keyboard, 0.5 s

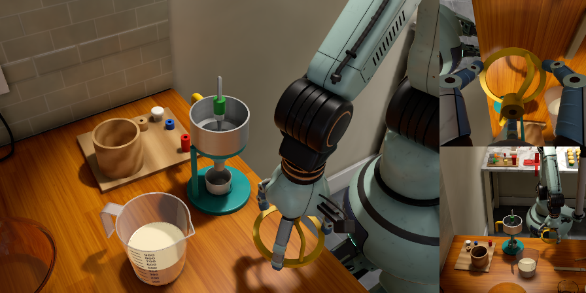R 117 597 451, -1 100 5, -99 0 -12, 109, tips 0 -62 147, 55 30 146, -55 30 147. Base. Camera 713, 0 67 74, 100 0 0

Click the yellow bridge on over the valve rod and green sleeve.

> a34 r121 w65 i3 e16 j3 x15
